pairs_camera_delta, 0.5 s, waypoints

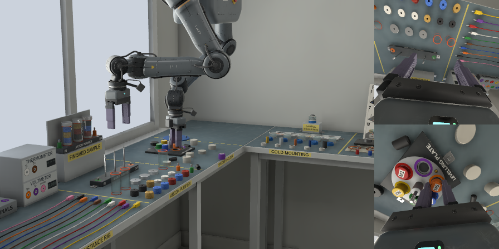R -50 84 2759, 1 98 20, 58 16 -80, 28. L -247 -6 2198, 1 98 19, -42 18 -89, 94. Base. Camera 662, -1 -98 -19

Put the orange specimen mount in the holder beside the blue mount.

R: position x=+0 y=+15 z=+1 rotation rx=+0.0 ry=+0.2 rz=+0.1 grip=-28 | L: position x=+0 y=+0 z=+0 | base forward=+0 left=+0 turn_left=+0.0
